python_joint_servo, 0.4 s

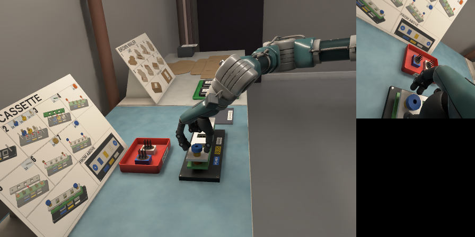R joints 81 30 -81 97 45 -92 84, 614 -58 943, 0 0 -100, 94 -35 0, 41, tips 15 19 124, 24 74 125, 6 74 125, -10 40 65, -21 38 57. Torso joints 656. Base. Camera 542 588 1325, 16 -90 -42, -99 -13 -9
arm.servo_j([1.406, 0.522, -1.406, 1.696, 0.791, -1.614, 1.465])
arm.gripper.move(0.041)
arm.move_thumb(0.015, 0.019, 0.124)
arm.move_index(0.024, 0.074, 0.125)
arm.move_middle(0.006, 0.074, 0.125)
arm.move_ring(-0.010, 0.040, 0.065)
arm.move_little(-0.021, 0.038, 0.057)
torso.move(0.656)
base.move(0.000, 0.000, 0.000)

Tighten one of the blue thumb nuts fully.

arm.servo_j([1.421, 0.523, -1.394, 1.699, 0.805, -1.629, 1.456])
arm.move_ring(-0.010, 0.040, 0.066)
arm.move_little(-0.021, 0.039, 0.059)
